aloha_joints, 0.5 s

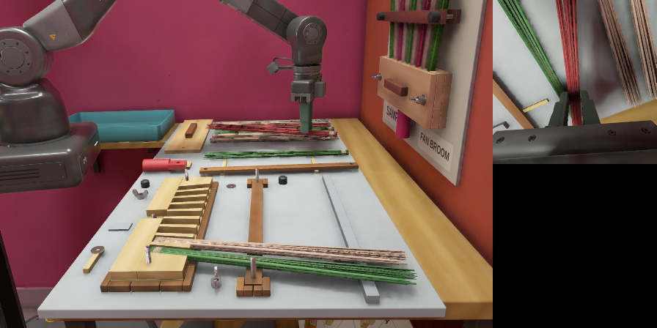R joints -5 61 61 0 57 -143, 697 -6 82, 1 0 -100, 52 85 0, 18. Torso joints 508. Base. Camera 406 -969 349, 13 93 -34, 99 -15 -4
[-0.093, 1.065, 1.066, -0.003, 1.003, -2.500, 0.16, 0.508, 0.000, 0.000, 0.000]

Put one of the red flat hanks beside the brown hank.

[0.102, 0.956, 1.311, 0.001, 0.878, -1.870, 0.00, 0.508, 0.000, 0.000, 0.000]
